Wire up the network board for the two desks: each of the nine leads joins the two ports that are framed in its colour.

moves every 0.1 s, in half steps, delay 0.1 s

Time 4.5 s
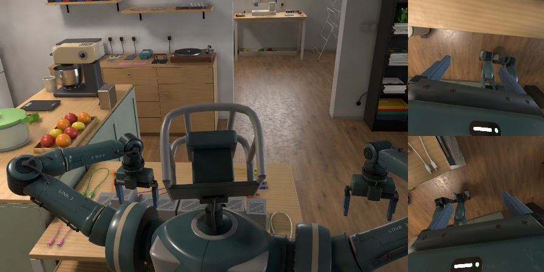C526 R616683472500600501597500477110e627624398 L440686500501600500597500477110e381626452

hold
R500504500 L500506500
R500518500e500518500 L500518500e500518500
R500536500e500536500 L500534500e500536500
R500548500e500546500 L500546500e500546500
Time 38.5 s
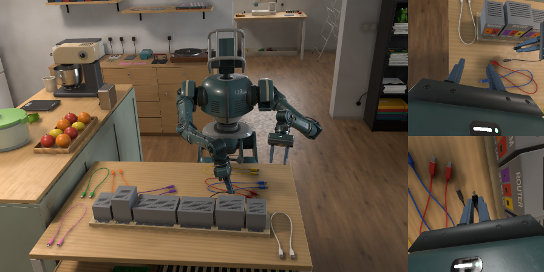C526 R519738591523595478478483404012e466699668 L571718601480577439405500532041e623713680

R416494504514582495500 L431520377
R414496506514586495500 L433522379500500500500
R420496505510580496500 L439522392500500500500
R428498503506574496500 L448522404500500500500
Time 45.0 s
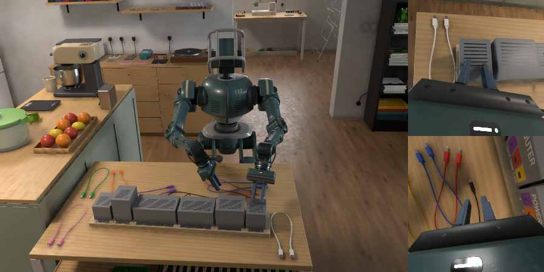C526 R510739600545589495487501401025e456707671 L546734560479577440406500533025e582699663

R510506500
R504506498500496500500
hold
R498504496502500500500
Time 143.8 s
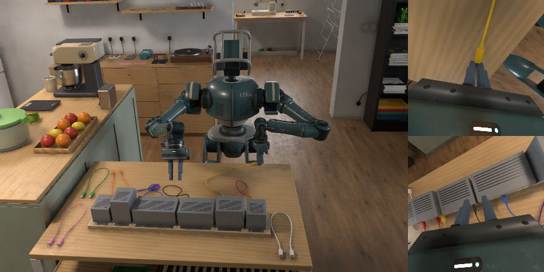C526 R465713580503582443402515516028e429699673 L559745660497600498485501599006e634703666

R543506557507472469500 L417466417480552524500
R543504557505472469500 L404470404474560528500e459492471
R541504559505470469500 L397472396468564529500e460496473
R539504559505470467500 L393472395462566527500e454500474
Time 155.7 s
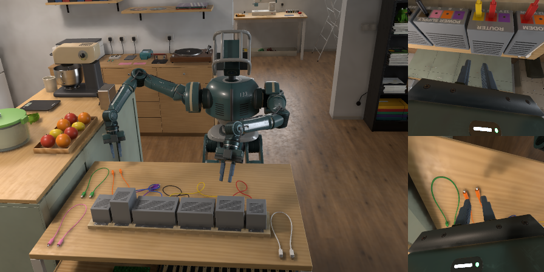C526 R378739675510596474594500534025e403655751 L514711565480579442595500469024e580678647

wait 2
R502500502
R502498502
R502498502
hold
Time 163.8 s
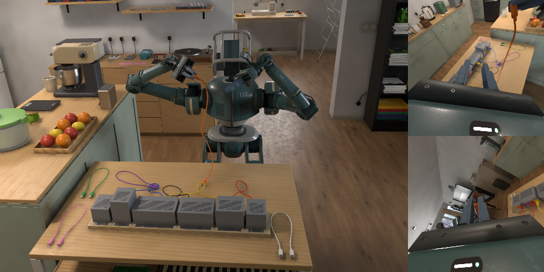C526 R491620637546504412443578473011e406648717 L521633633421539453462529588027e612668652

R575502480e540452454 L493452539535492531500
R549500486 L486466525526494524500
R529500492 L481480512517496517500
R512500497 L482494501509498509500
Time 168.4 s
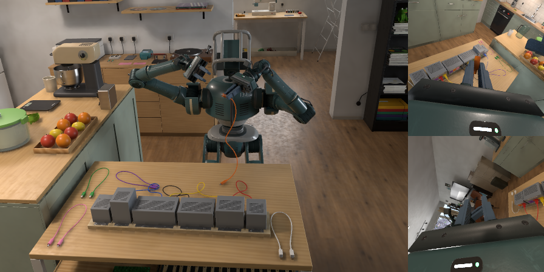C526 R498625634546510412437574476025e409645713 L521648616429547447437490577011e613678651

R498608424515504531500e517496460 L565616410521470484500
R499612420515504531500e522498452 L562622421519470484500
R499614420515502531500e528498448 L555632435519468484500
R500614422517502531500e531498443 L546640450517468487500
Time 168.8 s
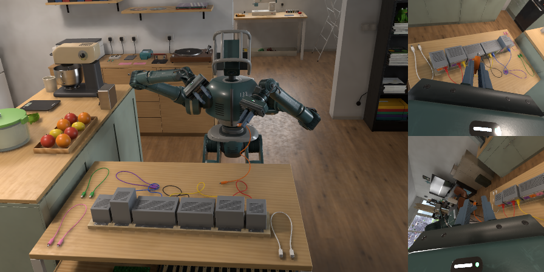C526 R497648617539529412421560485025e413645703 L535674598448563442420488559011e619687653

R500614422517500531500e535500439 L541648460517468487500
R500614422517500531500e541502438 L537650467515468485500
R498612422517498531500e547506436 L538650469513466485500
R498612424519498531500e551510434 L538652469513466487500
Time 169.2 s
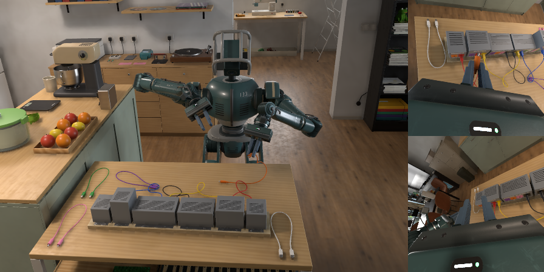C526 R497672600530547417410542491025e422645690 L544705590470574440407492537011e620698656

R500612424518496529500e556516431 L534644469511468487500
R500614424518496529500e560524431 L527632468509472489500
R498614424518496529500e567532432 L519610466507478491500
R498612424520494528500e571546432 L511584469504488496500
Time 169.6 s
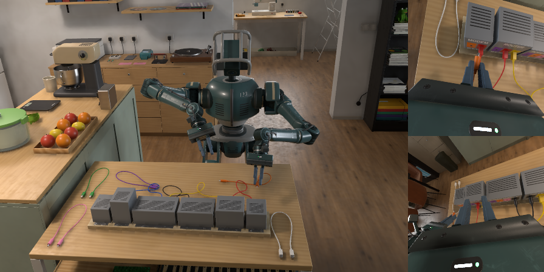C526 R497696583520564425403522493025e435650675 L551736583490581442401498515011e616707657

R498608428520494524500e573554436 L506556473502494498500
R497602436518494523500e572560444 L500530482
R498592448514496519500e563562457 L497512490
R497580464509498513500e549558466 L498506496
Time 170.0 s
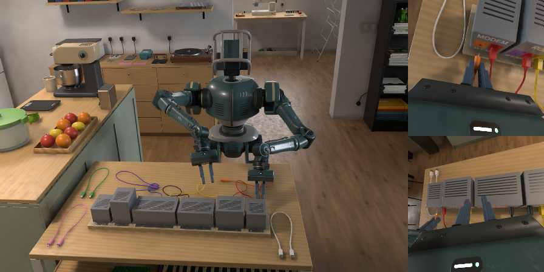C526 R496719569510576436401505490025e450663663 L552746578494582442401500510011e614710657

R498562478505498508500e533538481
R499546490e515526491
R500532498
R500520500
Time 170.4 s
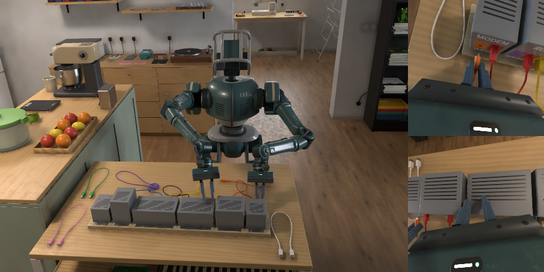C526 R496731564507579438401500489026e454669660 L552747578494582442401500510011e613710657

R500520502
hold
hold
hold
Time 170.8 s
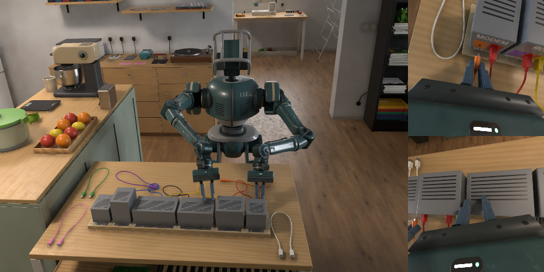C526 R496731564506578437401499489026e454669660 L552746578494581442401500510011e613710657

hold
L500502496
hold
hold
L500502498
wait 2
R500524500 L497504488502500498500
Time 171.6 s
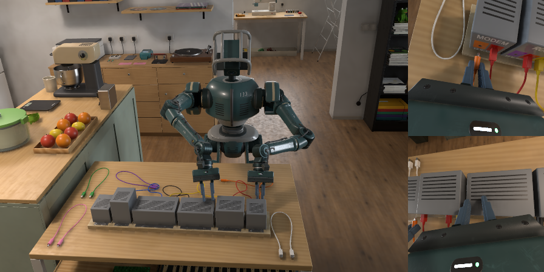C526 R496731564506578437401499489026e454669660 L552746578494581442401500511011e613710657

R500530502 L496504480
R498536502 L496502476
R498540502 L498502478
L498502480
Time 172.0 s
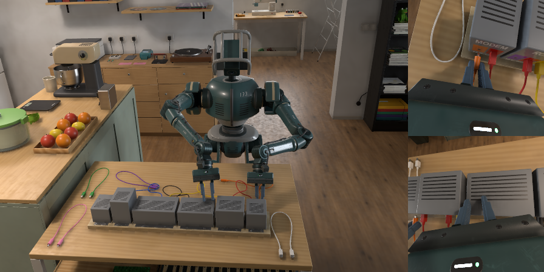C526 R496731564506577436401499489025e454670660 L551746575494582443401500511011e610709655

L498504480
L498504478
L498502474
hold
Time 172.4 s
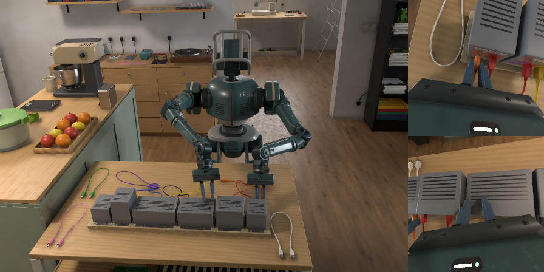C526 R496731564506577436401499489025e454670660 L551746573494582444401501510011e608708654

R500542502
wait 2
L499502492
L500504498498498502511
L500504500
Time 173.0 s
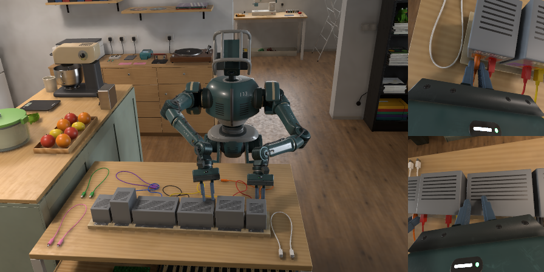C526 R496731564506577436401499489025e454669660 L551747572494582444401500510011e608709654

L500504500500500500500
hold
R498540500 L500504496
R498532502 L500500500
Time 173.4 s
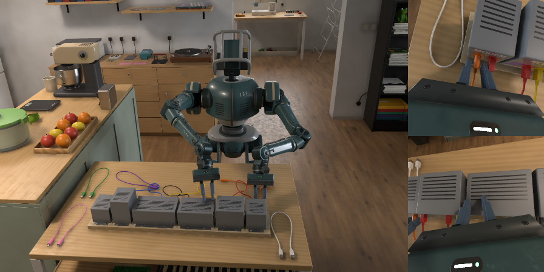C526 R496731564506577436401499489025e454670660 L551746572494582443401500510022e609709654

R498522502 L500492504
R498498504 L503482514502502500500
R499470508 L508470527502506498503e528484504
R499436508 L522466544504516496500e549482512
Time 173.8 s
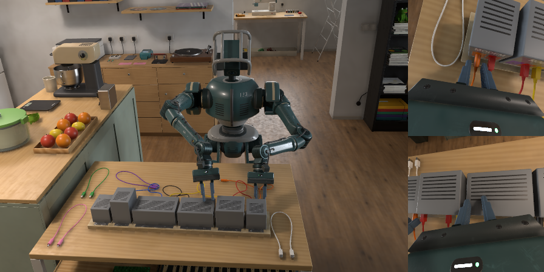C526 R496730565506579438401499489025e453668661 L552744574494582444401500511022e612707655

R501414510 L537470559507530493500e568482522
R501422508 L556484574513548491500
R500436506 L571494582515564487500
R500456504e501474508 L580500590515574487500
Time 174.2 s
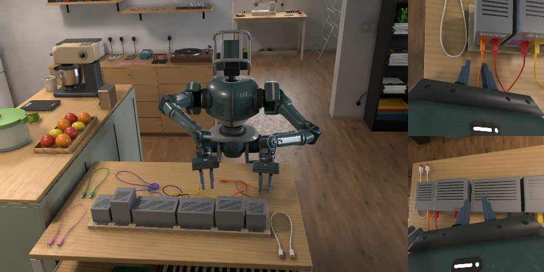C526 R496714567506579439401500490025e451661663 L561738588484586452407504537025e629704662

R500472502 L584502593513578491500
L588504595512582495500
R500498500 L588502595510582497500
L588502593506582501500
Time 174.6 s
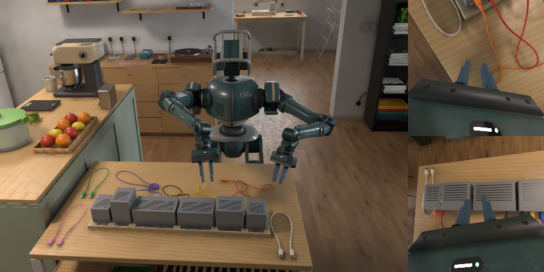C526 R496709567507579439401500490025e452658664 L579738607468591473443504582025e648699679

L586500591504580506500
L577500582503572508500
L566498569501560510500
L546500550501542508500
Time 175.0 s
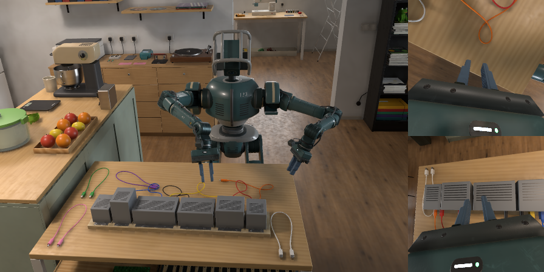C526 R496709567507579439401500490025e451658664 L596737626456590497493501600025e658695694

L529500530500526504500
L513502513500514502500
hold
hold
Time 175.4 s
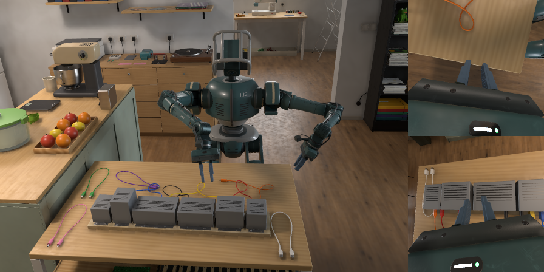C526 R496709567507579439401500490025e451658664 L601737631453588504511501599025e660693696

L500500500
hold
hold
L500500502
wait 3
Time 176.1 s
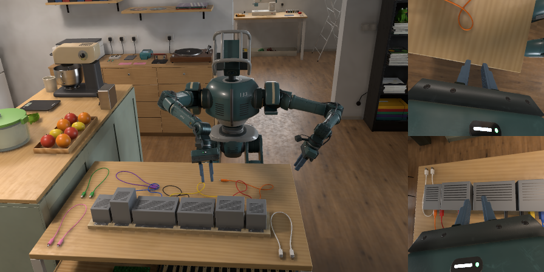C526 R496709567506579439401500490025e452658664 L601737631453588504510501599025e660693697

hold
B500497500
B500492500
R498500500 B500487500
B500484500
B500480500
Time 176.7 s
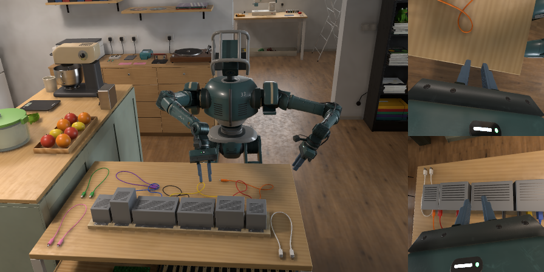C526 R492709568506579439401500490025e447658664 L597737632453588504510501599025e655693697

B500477500
B500473500
B500470500
B500468500
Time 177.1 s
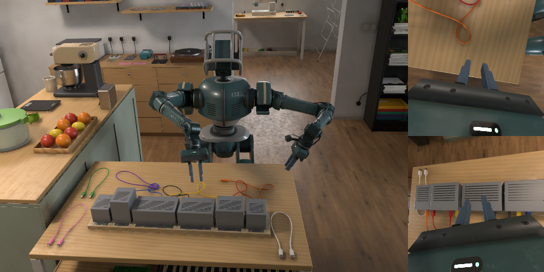C526 R482709569506579439401500490025e436658665 L587737633453588504510501599025e644693698

B500466500
B501464500
B501462500
B500462500
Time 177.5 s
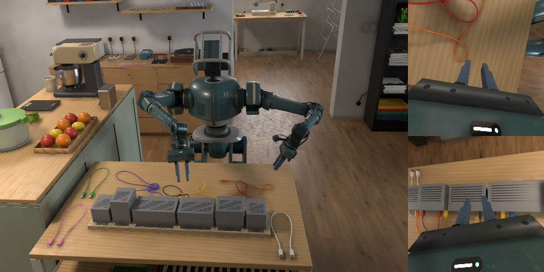C526 R467709570506579439401500490025e420658666 L572737634453588504510501599025e629693699

B500461500
B500461500
B500461500
B500463500
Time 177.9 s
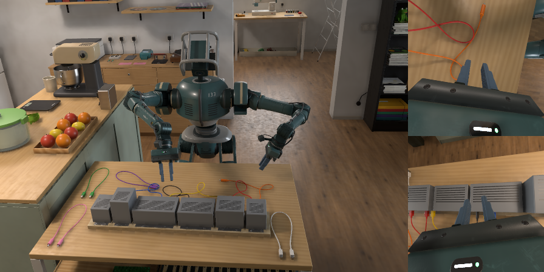C526 R450709571507579439401500490025e404658668 L556737635453588504510501599025e612693700

B500464500
B500466500
B500467500
B500470500
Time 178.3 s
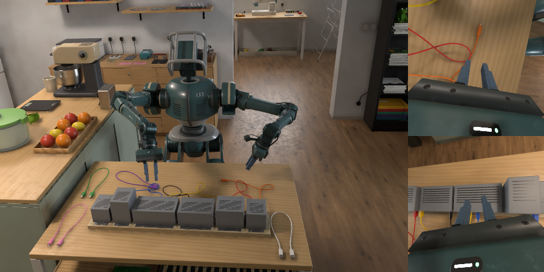C526 R435709572507579439401500490025e389658669 L540737636453588504510501599025e597693702

B500473500
B501477500
B501480500
B500483500
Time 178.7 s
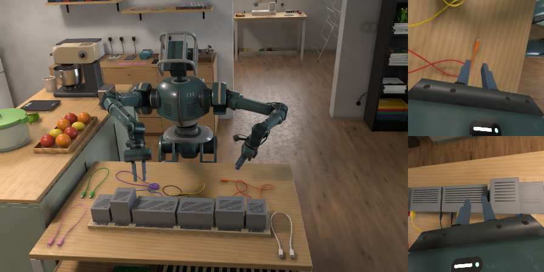C526 R424709573507579439401500490025e379658670 L529737637453588504510501599025e587693702

B500487500
B500492500
B500496500
hold
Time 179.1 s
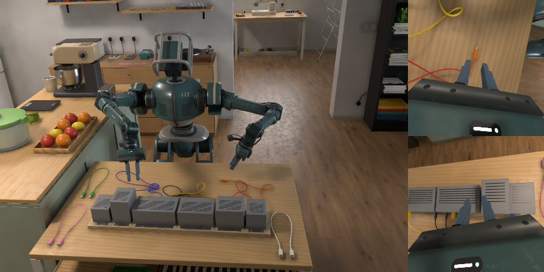C526 R419709573507579439401500490025e375658670 L524737637453588504510501599025e583693703

hold
hold
L496514498500502500500
L492530499500504500500
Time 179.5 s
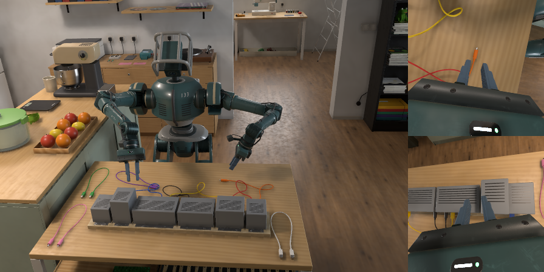C526 R419709573506579439401500490025e375658670 L524738637453588504511501599025e583694703

L484550499502506500500
L478562500
L472564502500502500500
L472556502
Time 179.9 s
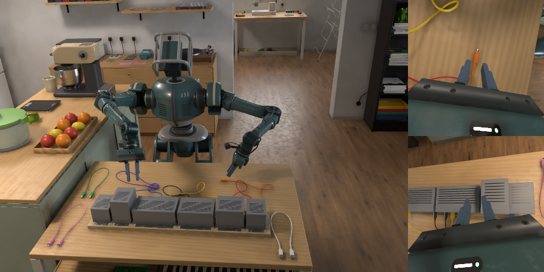C526 R419709573506579439401500490025e375658670 L520750638453588507514500599025e581698700

L478538502
L486524501
hold
L500504502
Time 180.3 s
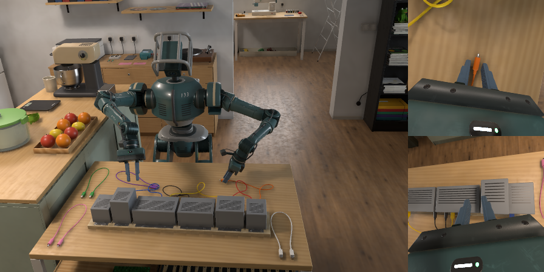C526 R419709573506579439401500490025e375658670 L516756638453588507514500599025e580701699

hold
L500500500500500500475
hold
hold
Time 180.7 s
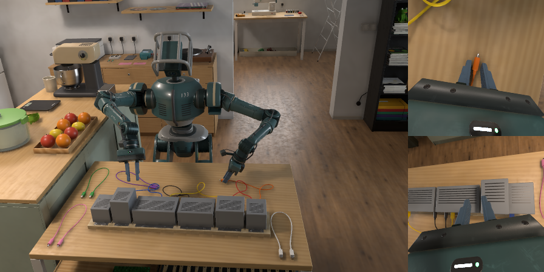C526 R419709573506579439401500490025e375658670 L517756638453588507514500599013e580701699

hold
hold
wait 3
R504504500500498500500 L502494500
R510508499500494500500 L504486500
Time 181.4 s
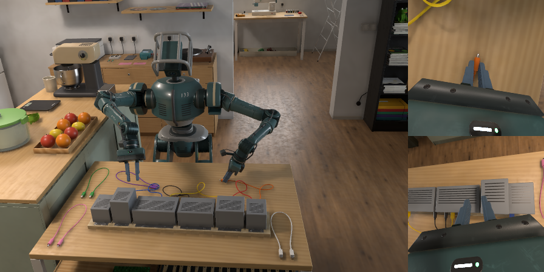C526 R419709573507579439401500489025e375658670 L517756638453588507514500599011e580701699

R520514496500488500500 L508470499
R530520496500482500500 L510458499
R538526495500478500500 L511446493500496498500
R542532495500476500500 L507444489502492498500
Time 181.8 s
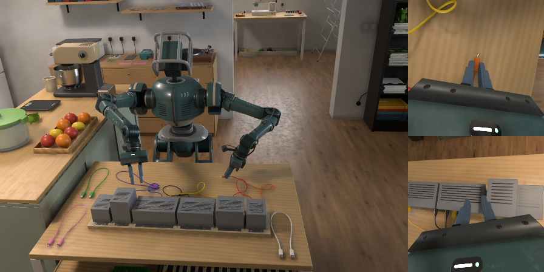C526 R425714573514579440403500477025e376663668 L519747637454588506513500599011e581698700

R544532494498474500500 L496452474502478496500
R544532494498474498500 L482464457503462492500
R540534495500476498500 L467478439503444488500
R536536495500478500500 L458490425503428488500e470506448
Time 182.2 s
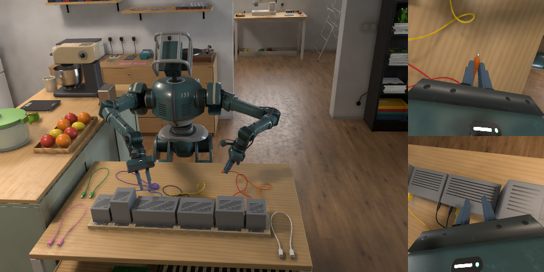C526 R434721571525579444409500460025e380670666 L515739629459591496486498599011e578698694

R528540498500484500500 L451498418501420490500
R518542499500490500500 L451498418499418492500
R508540499e508520497 L449498416498416496500
R502536500e504512500 L449496416494416500500
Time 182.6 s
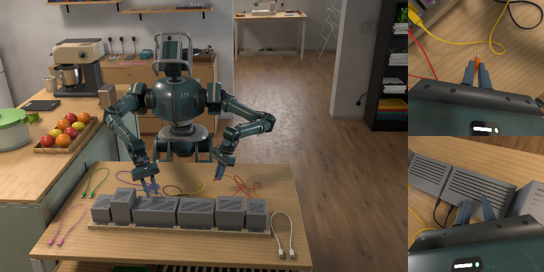C526 R439729571530579446412500452025e383676664 L505739611473593476433500574011e568700681

R500526502 L449496416490418503500
R500518500 L453498418488422505500
L459508423489432507500
L466518431491446507500
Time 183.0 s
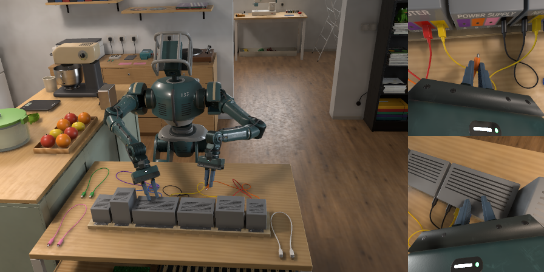C526 R439731571530578445412500452025e383677664 L495738594490590458404502528011e553703669

L477528444494466504500
L489532459496482502500
L496526474498492502500
L499518484
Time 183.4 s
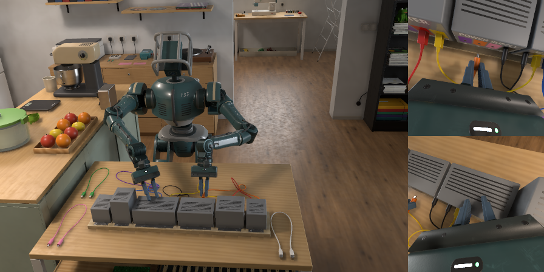C526 R439731571530578445412499452025e383677664 L491744586495589454401500511011e545705665

L499510492
hold
hold
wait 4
L500504496
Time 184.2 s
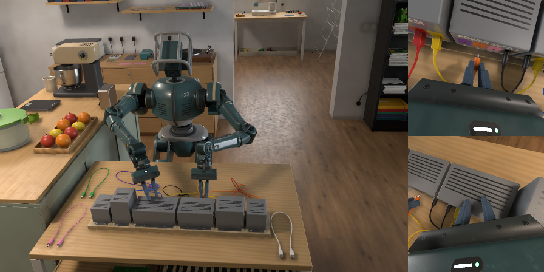C526 R439731571530578445412499452025e383677664 L491745585495588454401500511011e545706665

hold
hold
hold
R500528502 L499504486500498500500
R500534502 L498506478
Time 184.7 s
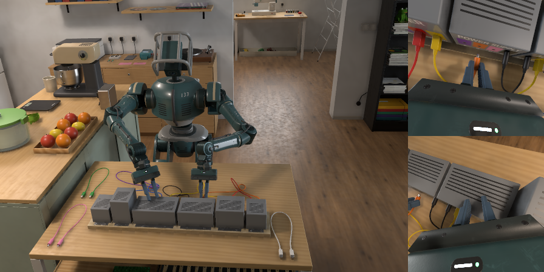C526 R439731571530578445412499452025e383677664 L491745584495588454401500510011e544706664

L498506476
R500536502 L498504478
L498502478
L496502480
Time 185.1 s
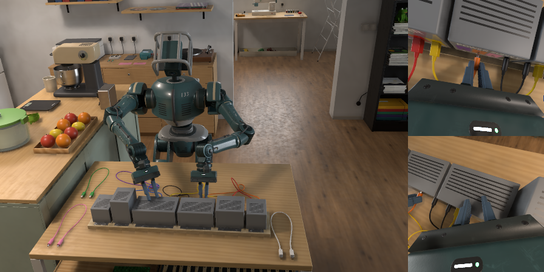C526 R439731571530577444412499452025e383677664 L491746580495588454400500510011e541705663

L498502476498500500500
L500502470
R500536502 L500502476
hold
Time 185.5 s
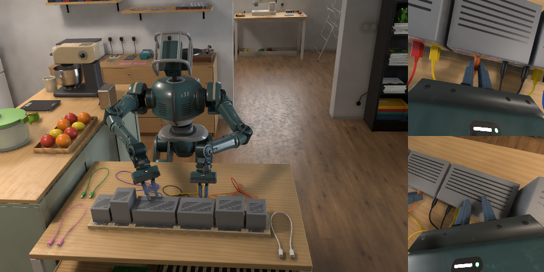C526 R439731571530577444412499452025e383677664 L491745578496589455400500510011e539705662

hold
hold
L499502490
L500504498496500500511
hold
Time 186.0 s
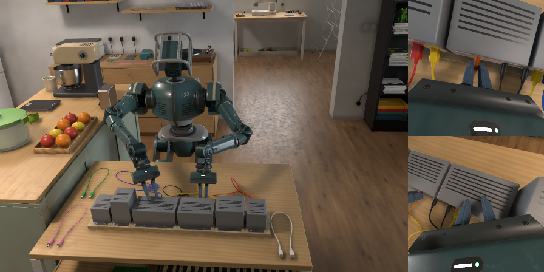C526 R439731571530577444412499452025e383677664 L491745578495589454400500510015e539705662

hold
L500504498
R498534500
R498528502 L500496502
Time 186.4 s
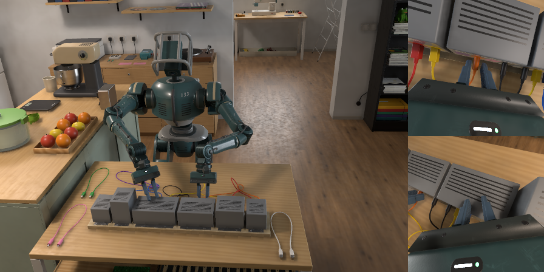C526 R439731571530577444412499452025e383677664 L491745578495588453401500510022e540705662

R498520502 L500486506500500500503e510488499
R498500504 L501466514e516482501
R497480508 L502450522e520478502
R493458517504498502500 L502440528
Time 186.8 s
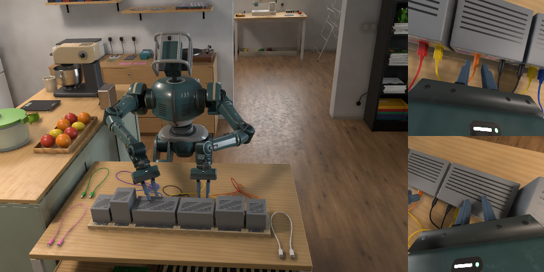C526 R439730572529579446412500452025e382676664 L491739581495588453401500510025e543702662

R490450529506498503491 L504440528
R484468551511496507500 L502456520
R478494578517494513500e457454520 L501474512
R470518603524492518500 L500490506
